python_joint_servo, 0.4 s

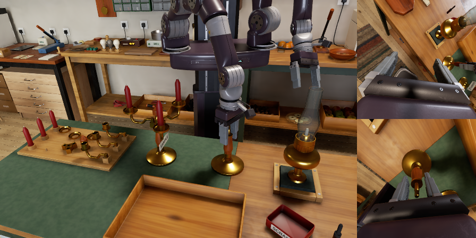R joints -25 49 23 74 0 34 159, 479 9 121, 0 0 -100, 73 -69 0, 42. L joints 44 -10 51 134 -45 -30 -148, 301 313 235, 55 5 -83, 43 -87 24, 94. Torso joints 866. Base. Camera 1247 -93 633, -87 -8 -49, -6 100 -5
right.servo_j([-0.440, 0.861, 0.406, 1.286, 0.000, 0.587, 2.770])
right.gripper.move(0.042)
left.servo_j([0.770, -0.178, 0.883, 2.338, -0.791, -0.515, -2.577])
left.gripper.move(0.094)
torso.move(0.866)
base.move(0.000, 0.000, 0.000)

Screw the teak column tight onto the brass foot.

right.servo_j([-0.439, 0.853, 0.410, 1.286, 0.007, 0.588, 1.906])
left.servo_j([0.771, -0.178, 0.883, 2.339, -0.792, -0.516, -2.578])
